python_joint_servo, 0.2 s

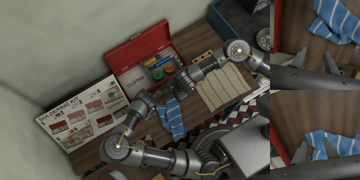R joints 110 -23 -102 75 -71 22 97, 429 173 67, 0 7 -100, -100 -7 0, 44. L joints 129 50 -127 127 -68 18 73, 425 329 89, 0 -7 -100, -100 -1 0, 46. Torso joints 655. Base. Camera 76 415 1428, 35 -6 -94, -49 -86 -13
right.servo_j([1.921, -0.409, -1.782, 1.311, -1.235, 0.390, 1.699])
right.gripper.move(0.044)
left.servo_j([2.255, 0.875, -2.210, 2.209, -1.180, 0.311, 1.276])
left.gripper.move(0.046)
torso.move(0.655)
base.move(0.000, 0.000, 0.000)

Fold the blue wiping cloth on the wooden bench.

right.servo_j([1.921, -0.411, -1.783, 1.308, -1.235, 0.390, 1.699])
left.servo_j([2.255, 0.878, -2.212, 2.209, -1.181, 0.310, 1.271])
base.move(0.000, 0.000, -0.001)
